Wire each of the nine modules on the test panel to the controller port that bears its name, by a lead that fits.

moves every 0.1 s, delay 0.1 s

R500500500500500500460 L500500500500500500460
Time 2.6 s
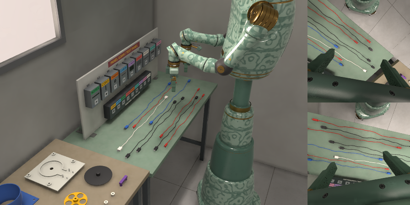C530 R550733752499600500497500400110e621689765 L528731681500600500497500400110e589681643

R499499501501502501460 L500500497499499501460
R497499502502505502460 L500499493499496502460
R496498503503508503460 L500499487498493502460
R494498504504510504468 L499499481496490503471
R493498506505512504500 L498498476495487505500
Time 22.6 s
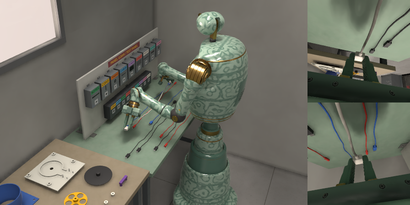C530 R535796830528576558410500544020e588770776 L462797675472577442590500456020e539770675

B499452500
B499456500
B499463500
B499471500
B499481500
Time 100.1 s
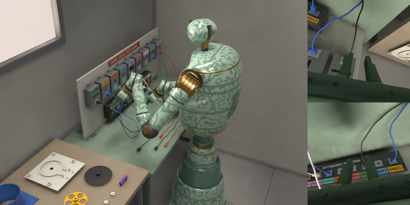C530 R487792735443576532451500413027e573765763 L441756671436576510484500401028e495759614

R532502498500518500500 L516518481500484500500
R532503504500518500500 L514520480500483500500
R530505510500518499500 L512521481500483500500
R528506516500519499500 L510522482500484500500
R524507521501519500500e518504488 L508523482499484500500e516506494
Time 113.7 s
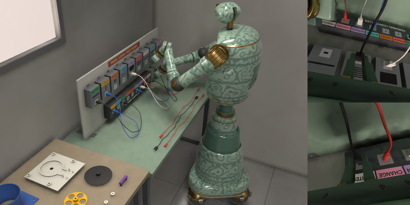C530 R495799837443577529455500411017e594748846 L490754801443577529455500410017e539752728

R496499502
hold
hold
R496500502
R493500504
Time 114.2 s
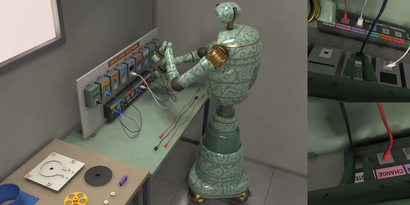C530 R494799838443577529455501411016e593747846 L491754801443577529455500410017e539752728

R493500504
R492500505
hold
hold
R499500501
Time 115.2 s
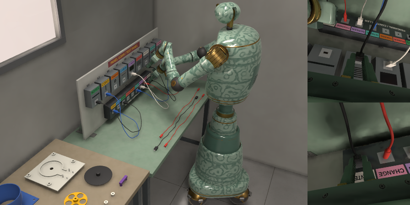C530 R492799838443577529455500411016e593747846 L490755801443577529455500410017e539752728

R501499500500500500500
hold
hold
hold
R501499500
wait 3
R501499500500500500511
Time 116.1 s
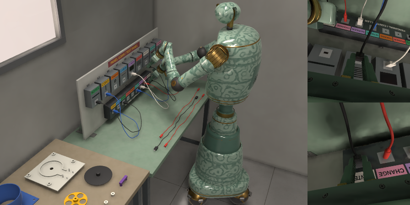C530 R493799838443577529455500411016e593747846 L490755801443577529455500410017e539752728

hold
hold
R503497498
R508492495
R515488492
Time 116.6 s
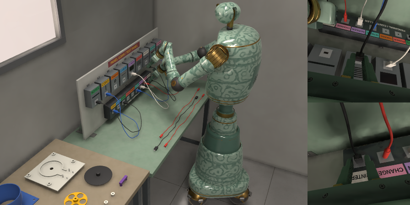C530 R494798838443577529455500411027e593747846 L490755801443577529455500410017e539752728

R523487488
R531488484
R538492480
R542495479e526516504 L501500503
R543497478e525515502 L504500508
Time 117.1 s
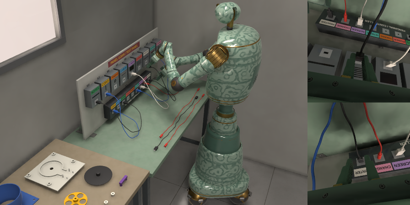C530 R512792829442577529455500410027e606755850 L490755802443577529455500410017e539751728

R544499478e526516498 L507501516
R543500478e526516495 L509502523
R539499480e524514493 L510503528
R535499482e521513492 L512504532
R530500485e518510493 L511504533
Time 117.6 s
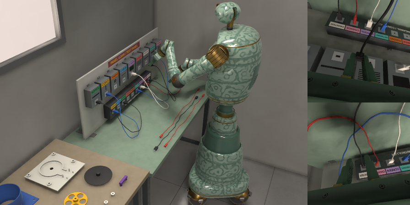C530 R534791818442576529455500411027e620763848 L495756815443577528456500410017e541748738

R525500488e515508494 L508504530
R518500491e510505494 L503504524
R512500493e507504495 L497505518
R507499495e504502497 L493505511
L492504506
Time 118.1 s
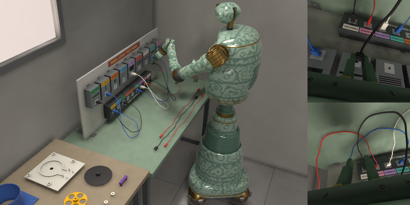C530 R543791813443577529455500411027e626766846 L495759827443577528456500410017e541743746

L495503503
hold
L500499500
hold
hold
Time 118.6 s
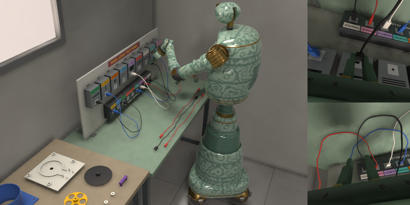C530 R543791813443577529455500411027e626766846 L494760828443577529455500410017e540742746

hold
L496499501
L493498502500501500500
L493498502
L495500502
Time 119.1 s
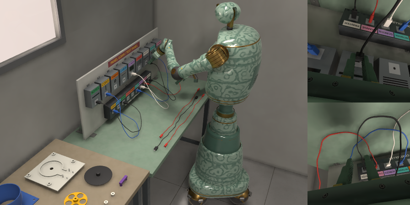C530 R543791813443577529455500411027e626766846 L492760829443577529455500411017e539741747

L496499502
L496499502500500501500
hold
hold
hold
L495499502
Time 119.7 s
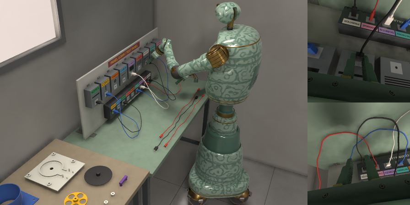C530 R543791813443577529455500411027e626766846 L490760830443577529455500411017e539740747

L492499504
L491499504
L490500504
hold
hold
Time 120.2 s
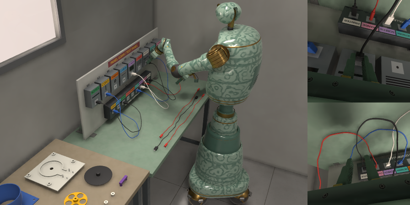C530 R543791813442576529455500411027e626766846 L489760830444577529455500411017e538738748

hold
hold
R499501501
L496499502
L500499500
L502499499
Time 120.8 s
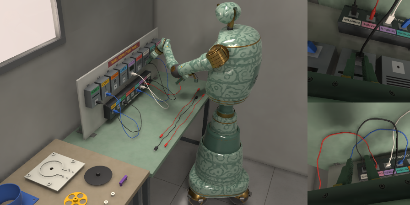C530 R543791813443577529455500411027e626766846 L489760830443577529455500411017e538738748

hold
hold
L502499499500500500511
hold
hold
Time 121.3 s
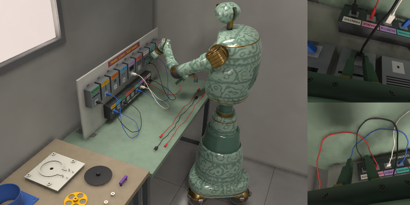C530 R543792813443577529455500411027e626766846 L489760830443577529455500411028e539739748

L500500499
R500500500500501500493 L500499499
R502500503501502500500 L504495498
R505501506501504500500 L510490495
R507502510500508500500 L519487491
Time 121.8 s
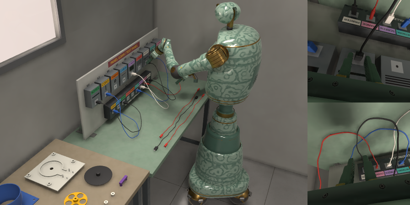C530 R543792814443576531453501412020e627766846 L490758829443577529455500411028e539740747

R509503514500511500500 L526487487500499500500e509514496
R511504517500513500500 L530493481500495500500e516518497
R512504520500514500500 L531499476500490500493e524523499
R513504520501515500500 L527502467500486500500
R513505520501515500500 L521504459499483500500
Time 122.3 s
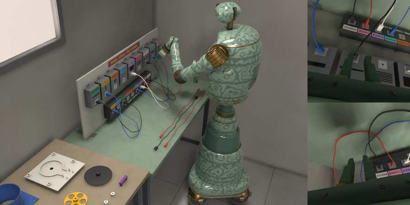C530 R548794822451577541436500423020e632768843 L504754821441576525461500408021e546748746

R513504520500515500500e509504493 L514505453499482500500
R514504520500516500500e509503493 L510505450499481500500
R513504520501516500500 L507507450499481500500
R513505519501515500500 L505509450500481500500e523517486
R514505520501515500500 L504512450500481500500e517515482
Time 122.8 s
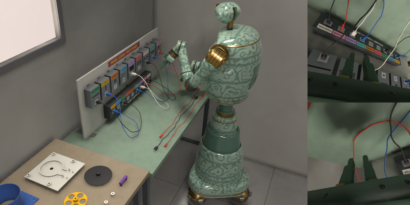C530 R556797835466577555415500447020e638771837 L512757794436577503496500400021e566763739

R514504519500515500500 L502515451499481500500e516514480
R513504519500515500500 L500518452499482500500e517513480
R513504519501515500500 L499521454499482500500e519512480
R514505519501515500500 L499523455499481500500e520510481
R514504519500515500500 L498525456500481500500e519509482
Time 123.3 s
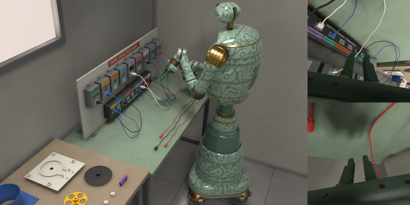C530 R563799845482576562404501471020e640772833 L512766770438577484526500403021e573769730

R514504519500515500500 L497526457500482500500e517508482
R513505519501515500500 L497526458499482500500e516506484
R513504518501515500500 L497526459500482500500e514505485
R514504518500516500500 L497526459500482500500
R514504518500516500500 L497527460499483500500
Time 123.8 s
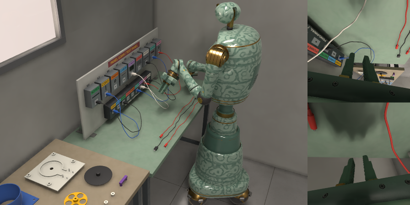C530 R570802855500576565400501500020e641773829 L510780746447577463558500418021e582773721

R513505518501515500500 L497529462500483500500
R513505518501515500500 L497530466500483500500
R513504518500514500500 L496528471500485500500e498501488
R511503516500513500500 L496526477500487500500
R510503513500511500500e494500492 L496524482500489500500
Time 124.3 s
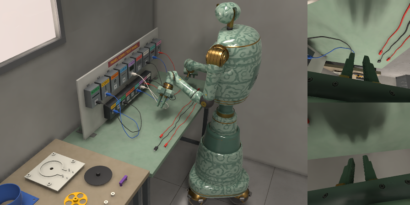C530 R578805866520577561405501531020e638774824 L508797725463576447582500443021e584774712

R509502510500509500500e495500492 L497520487500491500500
R507502508501508500500e495500494 L498516491500493500500
R504501507501506500500e495500495 L498512494500495500500
R503501505500503500500e497500495 L498508496500497500500
R502500502500502500500
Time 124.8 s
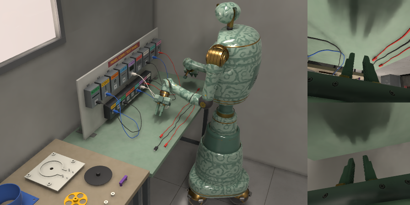C530 R582807871529576558411501545020e636774821 L507807719471576442589500455021e582774712

L500500499
hold
hold
hold
B497504500
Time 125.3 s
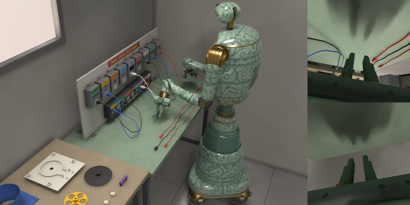C530 R582807871530576557411501546020e635774820 L506807719471576442590500456021e582774712

L501500500 B492512500
L501500499501499500500 B487520500
B482526500
B479531500
B477534500
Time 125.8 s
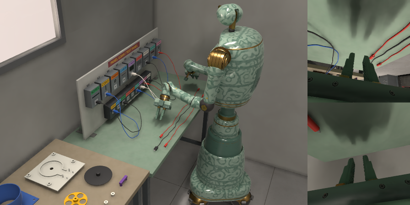C530 R584807860530576557411501546020e636774811 L508808708472577442590500456021e583774703

B477534500
L500500499 B478532500
B481529500
B485523500
B490516500
